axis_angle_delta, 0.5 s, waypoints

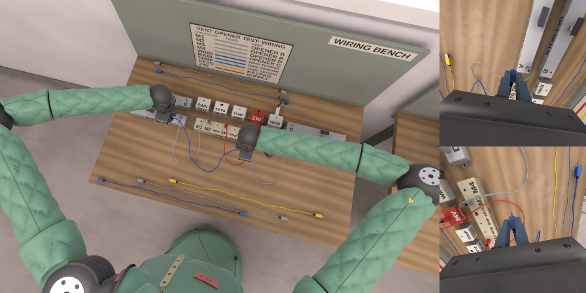R 609 -78 167, -1 -2 -100, -100 2 1, 13. L 682 276 165, 0 2 -100, 100 -2 0, 13. Base. Camera 304 -46 1265, 27 7 -96, 24 -97 0

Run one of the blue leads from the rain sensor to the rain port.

right position: 11.2 5.5 -0.1; rotation: 1.00 -0.02 0.01 30.2; gripper: 0.0
left position: 13.9 -7.6 0.0; rotation: -1.00 0.03 0.02 30.1; gripper: 0.0
